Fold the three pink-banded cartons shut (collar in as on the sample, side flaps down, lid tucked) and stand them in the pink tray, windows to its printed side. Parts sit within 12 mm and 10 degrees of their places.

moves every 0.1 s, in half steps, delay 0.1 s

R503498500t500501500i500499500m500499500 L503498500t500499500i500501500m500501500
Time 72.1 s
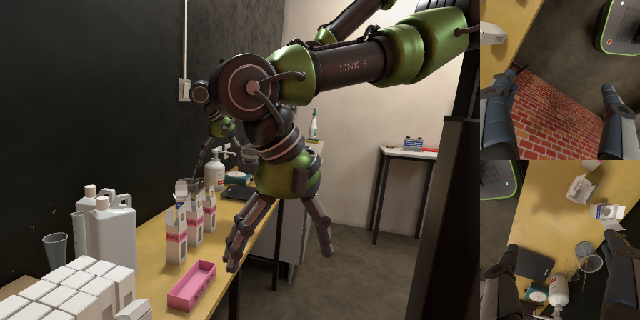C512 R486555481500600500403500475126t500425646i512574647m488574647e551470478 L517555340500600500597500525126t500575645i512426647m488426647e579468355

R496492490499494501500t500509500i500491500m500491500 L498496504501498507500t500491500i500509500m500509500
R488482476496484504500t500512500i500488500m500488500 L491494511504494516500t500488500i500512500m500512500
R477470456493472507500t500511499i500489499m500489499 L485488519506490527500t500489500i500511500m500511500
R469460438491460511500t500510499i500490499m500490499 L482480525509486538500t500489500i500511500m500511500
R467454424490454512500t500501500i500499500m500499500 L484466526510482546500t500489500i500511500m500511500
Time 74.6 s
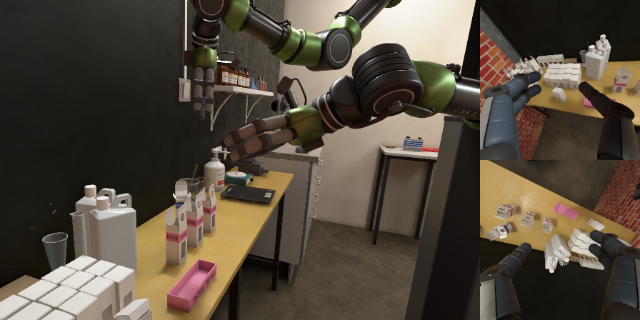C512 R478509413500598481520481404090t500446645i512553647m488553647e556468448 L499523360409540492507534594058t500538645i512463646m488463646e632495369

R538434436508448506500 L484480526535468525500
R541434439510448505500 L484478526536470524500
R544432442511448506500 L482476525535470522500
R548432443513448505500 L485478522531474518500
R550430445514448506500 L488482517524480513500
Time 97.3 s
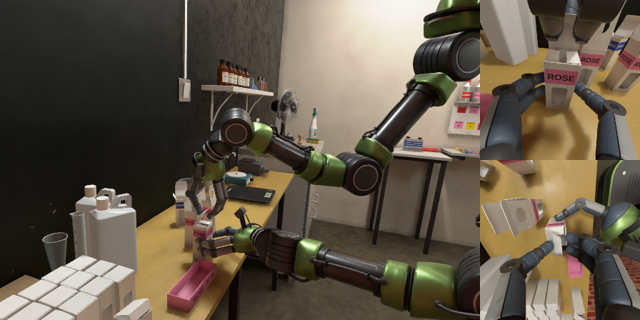C512 R482574420499600500594501466017t500482645i512516647m488516647e579546429 L482595420409526531533500595036t500526645i512473646m488473647e596565336

Rt500501500i500499500m500499500
R507506499t500503499i500497499m500497499
R499506501t500500501i500499500m500499500
R493506504t500503499i500497499m500497499
R490504504503500506500t500499501i500501501m500501501
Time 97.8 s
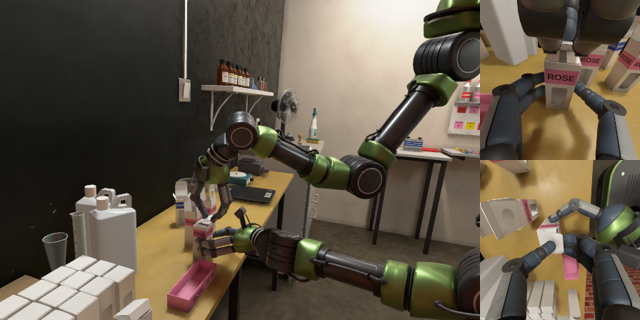C512 R484576419499600500594501467012t500485645i512514646m488514646e581548429 L482595420409526531533500595036t500526645i512473646m488473647e596565336

R490502504504500513500
R493504504507500519500
R493504504508500523500
R497506503507500521500
R500508500507500519500
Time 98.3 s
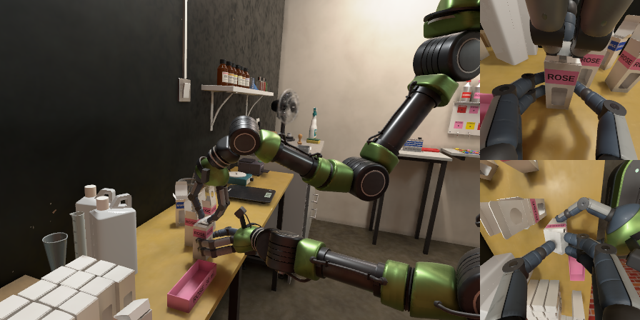C512 R482577420490599504594511467013t500484646i512515647m488515647e584550429 L482595420409526531533500595036t500526645i512473646m488473647e596565336

R501506499
hold
hold
R501500501
hold
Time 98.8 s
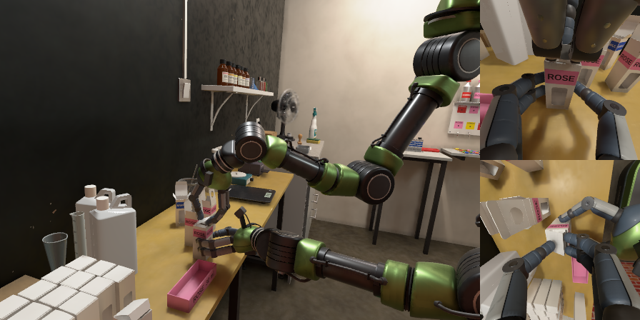C512 R481578420484598506593517467013t500484646i512515647m488515647e587552429 L482595420409526531532500595036t500526645i512473646m488473647e596565336

hold
hold
hold
hold
R503502500501500504500
R504504499503500506500
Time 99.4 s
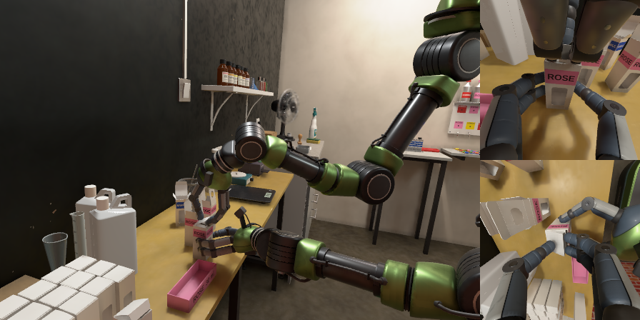C512 R481578420484598506593517467013t500484646i512515647m488515647e588552429 L482595420409526531532500595036t500526645i512473646m488473647e596565336

R507506499503500509500
R507506499503500509500
hold
R503504500
R500502500499500499500
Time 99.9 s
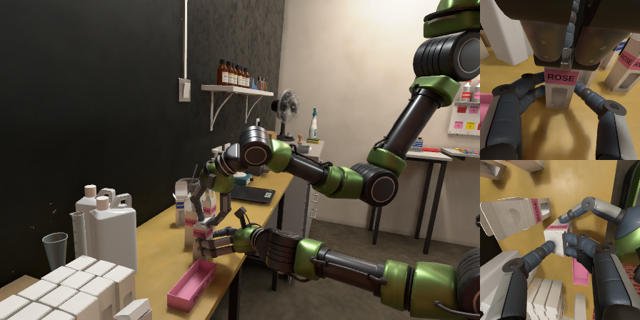C512 R482580420479598507592522467013t500484646i512515647m488515647e590554429 L482595420409526531532500595036t500526645i512473646m488473647e596565336

R499502501497500494500
R499500501497500491500
R499500501497500491500
R500500500497500491500
R503502500497500491500
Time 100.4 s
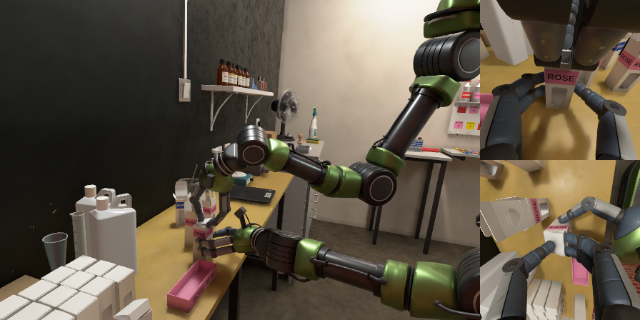C512 R482580420482598506593519467014t500484646i512515647m488515647e589553429 L482595420409526531532500595036t500526645i512473646m488473647e596565336

hold
Ri500500499m500500499
R503498500
hold
hold
Ri500500501m500500501
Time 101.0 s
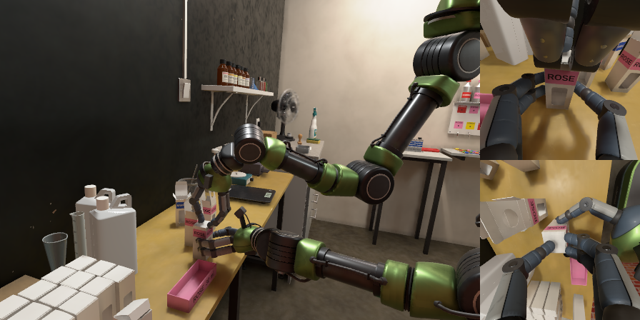C512 R482580420486599505593515467014t500484646i512515646m488515646e587552429 L482595420409526531532500595036t500526645i512473646m488473647e596565336

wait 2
R496494501496500493500t500496500i500504500m500504500 Lt500496499i500504499m500504499
R491490503493502484500t500488500i500512500m500512500 Lt500499500i500501500m500501500
R486490505492502477500t500485500i500515500m500515500 L507498499t500501500i500499500m500499500
R486496505491502476500 L514496495t500502500i500498500m500498500
R489508505 L534490490t500503500i500497500m500497500
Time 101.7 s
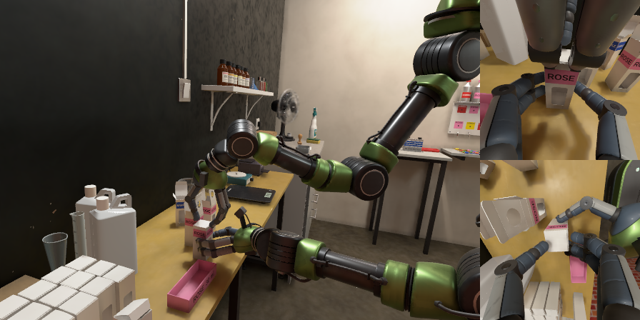C512 R481579420494600502594507466038t500471646i512527647m488527647e583549429 L483595420409526531533500595038t500528645i512472647m488472647e596565336

R494520503496500490500 L553482483t500504500i500496500m500496500
R499536501 L574478482t500509500i500492500m500492500
R500544500t500505500i500495500m500495500 L587474487
R503538500i500494500m500494500 L583478512
Rt500506500i500494500m500494500 L571484540
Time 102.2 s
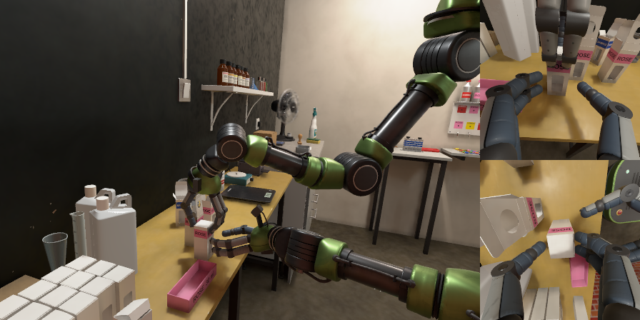C512 R479585421500600500594500466041t500470646i512528647m488528647e579547430 L494592417409526531532500595055t500536645i512465647m488465647e604564330

Rt500506500i500494500m500494500 L549490555
R501498501t500502499i500498499m500498499 L530496555i500499500
R501474501t500505498i500495498m500495498 L495500547
R500448497 L461502537
R498430480t500506499 L430504533
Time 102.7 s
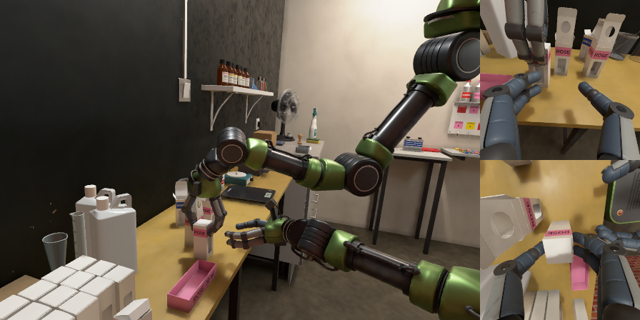C512 R479585421500600500594500466035t500473645i512525647m488525647e579547430 L501591426409526531532500595057t500538645i512463647m488464647e604564328

R497432456t500506499 L416506530
R495452419 L423506526
R490472388500498500500 L439504520
R491488365 L461502512
R488496357500496500500
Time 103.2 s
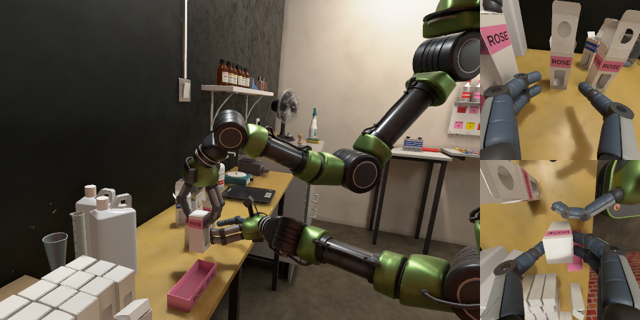C512 R478575409500600500594500466034t500473645i512525646m488525646e576543425 L487593432409526531532500595057t500538645i512463647m488464647e595564338

R491500360
R494502368
R497502395
R499502424
R501502455
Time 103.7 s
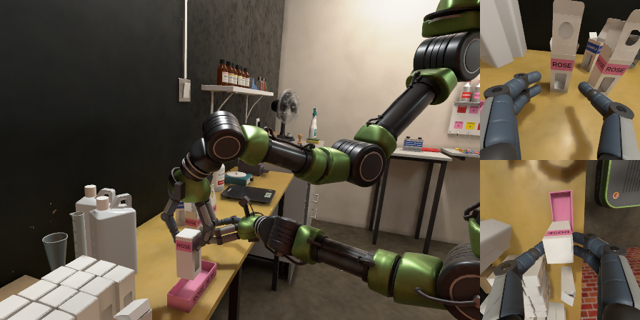C512 R476576383500600500595500468034t500474645i512525646m488525646e571536413 L485593432409526531532500595057t500538645i512463647m488464647e593564340

hold
hold
hold
hold
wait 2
R500510492504500504500 L488498508500496500500t500495500i500505500m500505500
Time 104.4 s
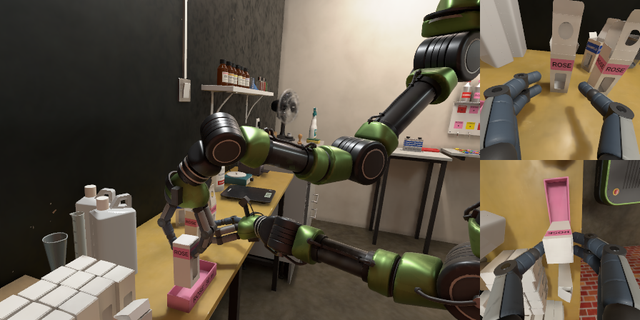C512 R476576379500600500595500468034t500474645i512525646m488525646e570533410 L485593432409526531533500595057t500538645i512463647m488464647e593564340

R500524483505498509500 L471498516500492500500
R501540480 L457502521i500505500
R502550487 L449508521t500497500m500503500
R502546496501500501500 L453512517t500499500i500501500m500501500
R503536500 L460510513i500501500
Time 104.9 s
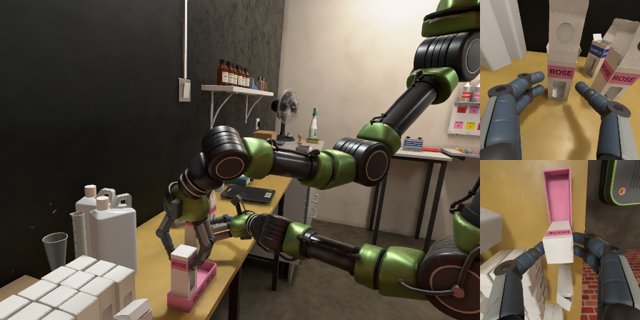C512 R475582377497600502595504468034t500474645i512525646m488525646e571534408 L478593435408526528529500596047t500532645i512468647m488469647e588564344

R503522500 L474506508
hold
hold
hold
hold
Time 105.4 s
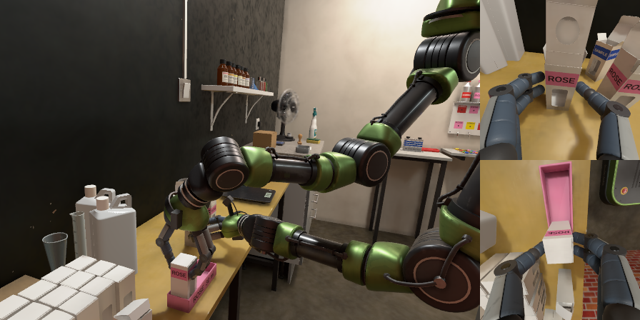C512 R475586376497600503595504468034t500474645i512525646m488525646e571534408 L474595436408526528529500596046t500532645i512469647m488469647e584563348

Rt500503500i500498500m500498500 Lt500495500i500505500m500505500
Rt500501500i500500501m500500501
Rt500498500i500502500m500502500 Lt500495500i500505500m500505500
Rt500497500i500503500m500503500 Lt500495500i500505500m500505500
Rt500496499i500504499m500504499 Lt500499500i500501500m500501500
Rt500497500 Lt500496499i500503499m500503499
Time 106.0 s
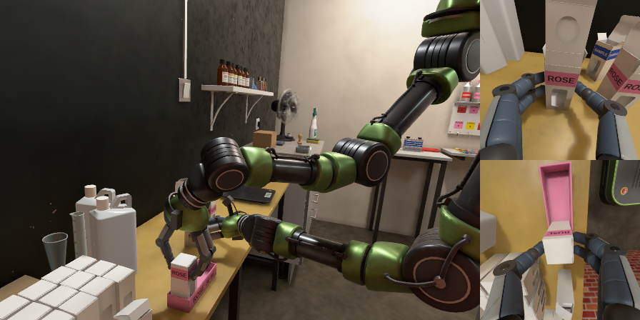C512 R475586376497600503595504468038t500471646i512527647m488527647e571534408 L474595436408526528529500596037t500528646i512473647m488473647e584563348

Rm500503500 Lt500495499i500504499m500504499
Rt500499500i500502500 Lt500493499i500505499m500505499
R503482503t500492500i500509500m500508500 L507494493
R503458503t500484500i500517500m500516500 L515490481
R504436504500504500500t500479500i500521500m500521500 L525488460500502500500t500495498i500505499m500505499
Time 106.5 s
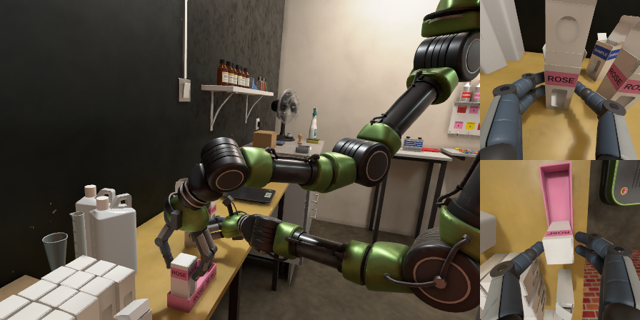C512 R475586376497600503595504468048t500467645i512532646m488532647e571534408 L474595436408526528529500596036t500527646i512474647m488474647e584563347

R508424509500508500500 L537490437500504500500
R516434520500518500500i500508500 L540494426
R523454536500530500500 L539498430499504501500
R530474549499540499500 L531502446
R534488556499546499500 L522506462
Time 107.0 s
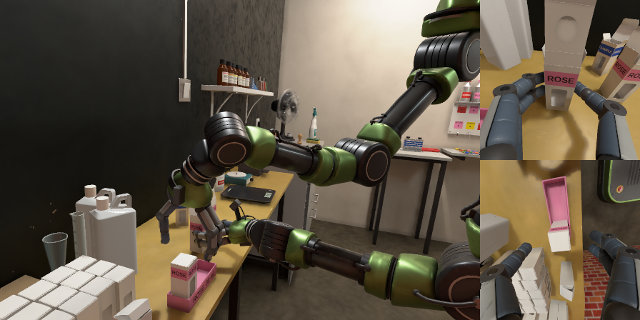C512 R477574379497600503592504461089t500446646i512552647m488552647e571534408 L480593425408526530531500595036t500527645i512474647m488474647e593564339

R535492558499548499500 L515508478
R535494558497550500500 L507506487
R537494556499550499500
R537494556499550499500
R537494556499550499500
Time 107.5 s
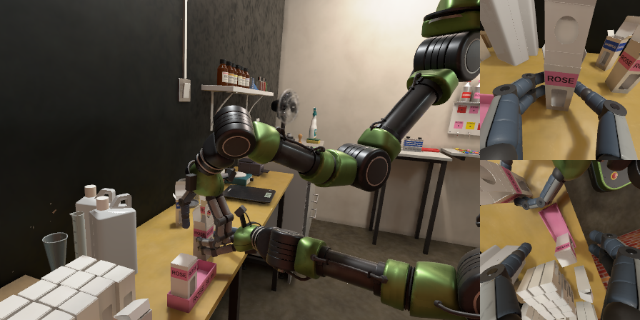C512 R483573390498600502575503434089t500446646i512553647m488553647e574538412 L482595420408526531532501595036t500527645i512474647m488474647e597565336

R538494558499550499500
R535494558499548499500
R535494555497546497500
R530496546497540497500
R523496536499530499500
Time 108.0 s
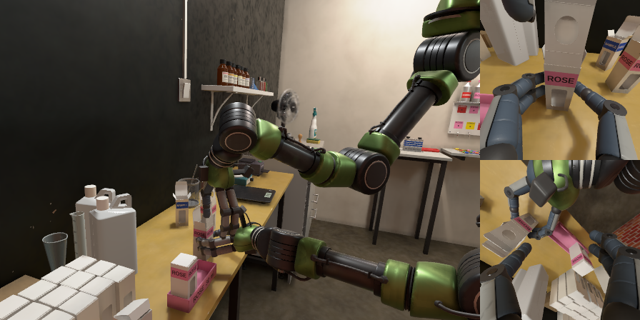C512 R490572401499600501549501413089t500446646i512553647m488553647e576541416 L482595420408526530532501595036t500527645i512474647m488474647e597565336

R515496524500520500500
hold
hold
hold
hold
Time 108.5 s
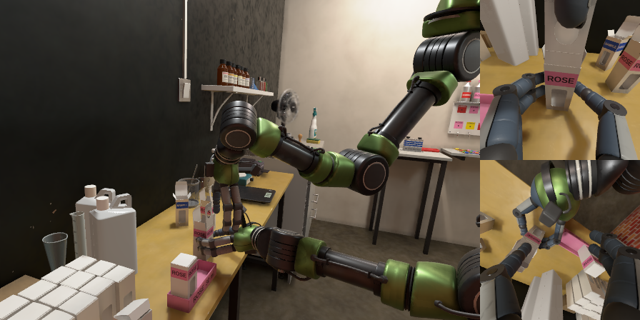C512 R493571405500600500536500407089t500446646i512553647m488553647e576542418 L482595420408526530532501595036t500527645i512474647m488474647e597565336

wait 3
R500512500500506500500
R496524498500510500500
R492536500
R489538503
R484532507
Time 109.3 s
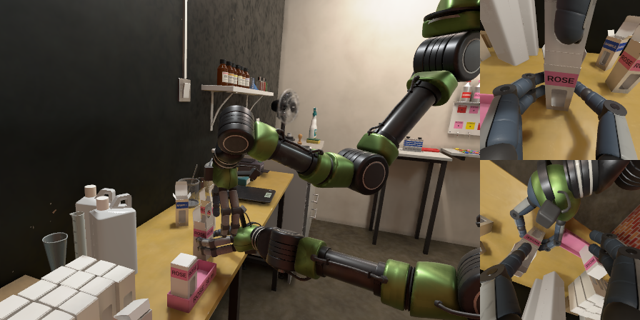C512 R492574405500600500533500406089t500446646i512553647m488553647e576542418 L482595420408526530532501595036t500527645i512474647m488474647e597565336

R481524507
R479518507
R481514507
R486514505
R490512504
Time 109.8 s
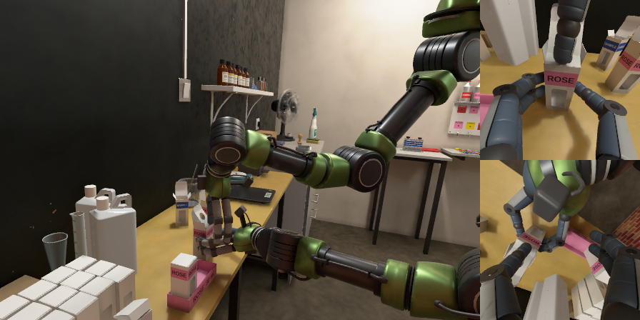C512 R488580406500600500532500405089t500446646i512553647m488553647e574540418 L482595420408526530532501595036t500527645i512474647m488474647e597565336

R494512503
R497514503
R500514503
R501512501
hold
